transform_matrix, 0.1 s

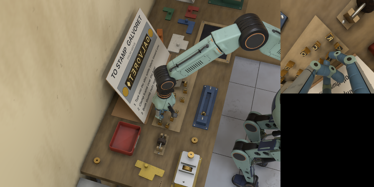R 450 368 32, 0 0 -100, 91 41 -1, 21, tips 0 28 103, 13 5 147, -13 6 147. Base. Camera 90 1174 1422, 29 -50 -81, -88 -48 -2
matrix: -0.410 0.912 -0.005 0.450 0.912 0.410 -0.004 0.368 -0.001 -0.006 -1.000 0.032; gripper: 0.021; thumb: 0.000 0.028 0.103; index: 0.013 0.005 0.147; middle: -0.013 0.006 0.147
base: 0.000 0.000 0.000

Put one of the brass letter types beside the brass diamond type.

matrix: -0.410 0.912 -0.005 0.450 0.912 0.410 -0.003 0.368 -0.001 -0.006 -1.000 0.033; gripper: 0.007; thumb: 0.000 0.028 0.102; index: 0.004 0.005 0.143; middle: -0.005 0.006 0.143
